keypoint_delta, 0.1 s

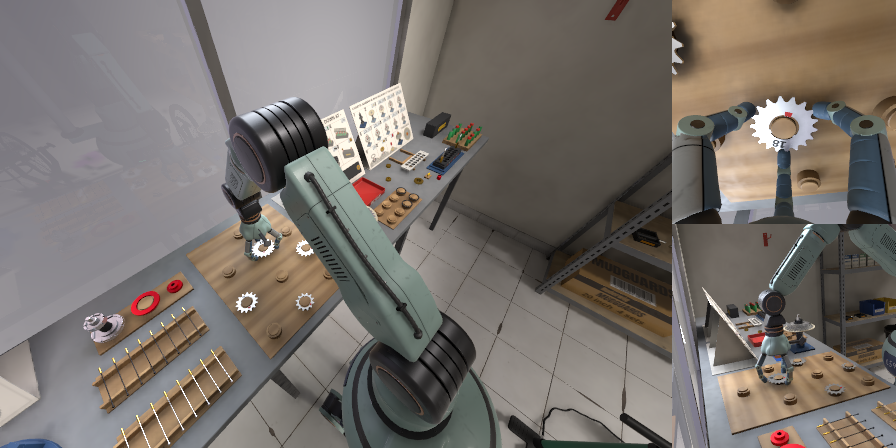R -252 652 477, 0 100 1, -99 0 -13, 73, tips 0 -45 146, 39 22 147, -39 22 146. Base. Camera 673, 0 74 67, 100 0 0

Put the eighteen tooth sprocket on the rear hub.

R500497500485500498515500502t500503500i496498499m503498499 B500500500
